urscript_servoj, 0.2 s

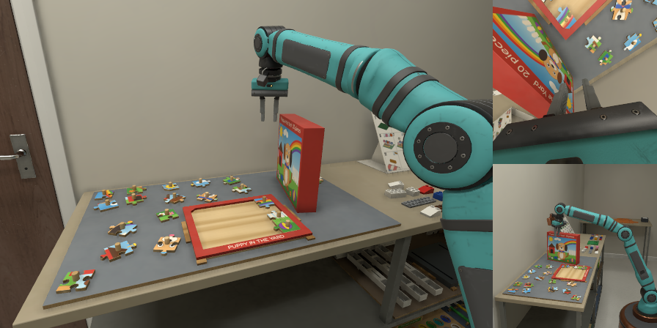R joints -27 21 54 -6 96 33, 792 354 278, 18 -2 -98, 12 99 0, 28. Camera -70 429 400, 95 0 -31, 0 -100 1
servoj([-0.4791, 0.3672, 0.9435, -0.1041, 1.6746, 0.5804])
rq_move(189)

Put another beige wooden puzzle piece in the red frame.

servoj([-0.4128, 0.4005, 0.8150, -0.1086, 1.7268, 0.4710])
